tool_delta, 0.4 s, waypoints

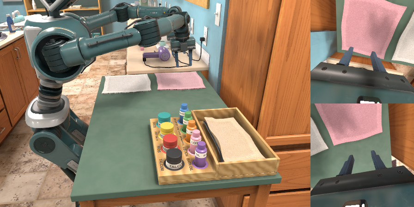R 130 373 1156, 10 99 6, 99 -10 3, 52. L 122 373 1365, 10 99 -6, -99 10 -4, 53. Base. Camera 522, -1 45 89, 100 2 0

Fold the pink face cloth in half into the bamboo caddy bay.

R500500500 L500500500 B503532514
